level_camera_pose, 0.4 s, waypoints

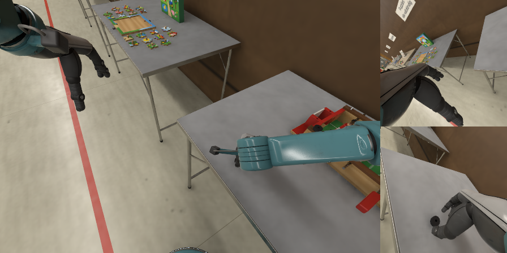R 170 514 287, 0 100 0, 45 0 89, 28, tips 15 17 124, 15 77 125, 7 44 75. L -214 237 306, 0 100 -3, -8 -3 -100, 96, tips 15 12 123, 21 -106 124, 4 -106 125. Base. Camera 556, 0 77 63, 100 0 0
R543628322500600500545500589028t500500500i500500500m500500500 L446559326500600497492497400096t500500500i500500500m500500500 B500500500

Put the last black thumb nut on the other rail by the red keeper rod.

R543635322500600500545500589028
